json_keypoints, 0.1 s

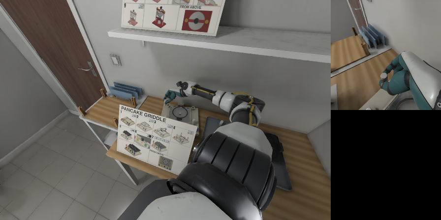R 457 -538 996, 30 60 -74, 89 -46 0, 5, tips 15 32 124, 16 59 125, 7 45 62, -10 43 56, -22 42 51. Base. Head -49 46. Camera 43 -67 1556, 46 -52 -72, -75 -66 0
{"arm": {"points": [420.3, -609.7, 1085.3, 445.7, -532.5, 996.2, 467.8, -543.8, 996.1], "thumb": [15.1, 32.5, 124.1], "index": [15.8, 59.4, 125.3], "middle": [6.8, 45.3, 62.5], "ring": [-9.7, 43.2, 55.7], "little": [-21.7, 41.6, 50.7]}, "base": [0.0, 0.0, 0.000], "head": [-0.850, 0.800]}

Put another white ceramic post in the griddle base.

{"arm": {"points": [421.1, -617.4, 1082.2, 452.6, -542.6, 993.2, 469.9, -552.7, 993.2], "thumb": [16.9, 44.7, 120.7], "index": [17.7, 47.8, 121.3], "middle": [6.7, 45.3, 62.4], "ring": [-9.8, 43.5, 55.5], "little": [-21.3, 41.2, 51.3]}, "base": [0.1, 0.0, 0.000]}
